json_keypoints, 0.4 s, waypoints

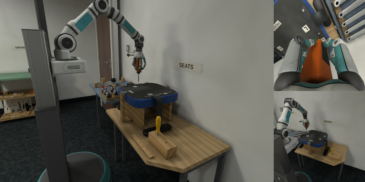R 655 79 404, -1 -2 -100, 100 4 -1, 39, tips 0 -29 146, 24 -4 145, 7 22 145, -23 20 145, -27 -11 146. Base. Camera -3 -1123 608, 45 84 -30, 88 -47 1
{"arm": {"points": [656.3, 80.6, 523.7, 625.7, 77.5, 404.0, 684.8, 80.0, 403.4], "thumb": [0.0, -28.8, 145.5], "index": [24.3, -4.3, 144.7], "middle": [7.4, 22.2, 144.6], "ring": [-23.2, 19.9, 145.5], "little": [-26.7, -10.9, 145.9]}, "base": [0.0, 0.0, 0.000]}

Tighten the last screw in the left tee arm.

{"arm": {"points": [672.5, 79.8, 543.3, 648.7, 81.0, 423.6, 692.9, 74.8, 423.1], "thumb": [1.0, 1.3, 127.4], "index": [-11.7, 6.7, 116.7], "middle": [-10.6, -11.8, 115.6], "ring": [4.8, -11.1, 116.5], "little": [13.3, 2.1, 115.9]}, "base": [0.0, -0.2, 0.000]}
